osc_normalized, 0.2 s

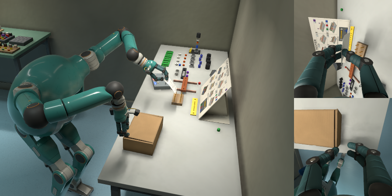R 562 -122 168, 8 22 -97, 31 -93 -18, 20, tips 0 -19 144, 12 19 146, -12 18 146. L 535 372 196, 81 23 -54, -52 -15 -84, 0, tips 0 5 144, 12 -7 146, -12 -7 146. Base. Camera 1056 -942 943, -37 76 -53, 89 45 3

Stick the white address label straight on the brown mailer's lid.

[0.169, 0.233, -0.044, 0.030, 0.096, -0.047, 0.67, 0.000, -0.058, 0.023, 0.000, 0.036, 0.020, 0.000, 0.047, 0.013, 0.042, -0.309, -0.008, 0.000, 0.023, 0.002, 1.00, 0.000, 0.000, 0.000, 0.000, 0.000, 0.000, 0.000, 0.000, 0.000, 0.000, 0.000, 0.000]
